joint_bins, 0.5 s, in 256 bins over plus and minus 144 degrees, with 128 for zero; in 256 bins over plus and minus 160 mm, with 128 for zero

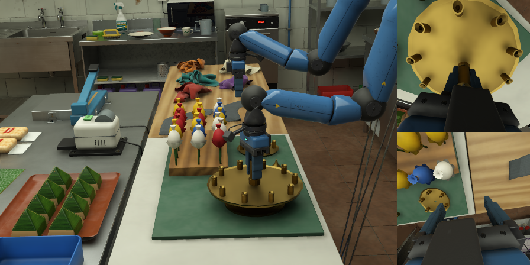R joints 18 18 97 0 -115 -18, 507 -354 200, 0 0 -100, 0 -100 0, 94. L joints 2 9 93 0 -102 -161, 494 230 110, 0 0 -100, -36 93 0, 27. Torso joints 842. Base. Camera 605 1625 738, 3 -94 -34, -100 -2 -4

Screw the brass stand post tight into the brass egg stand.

128 128 128 128 128 128 255 128 128 128 128 128 126 102 128 128 128 128
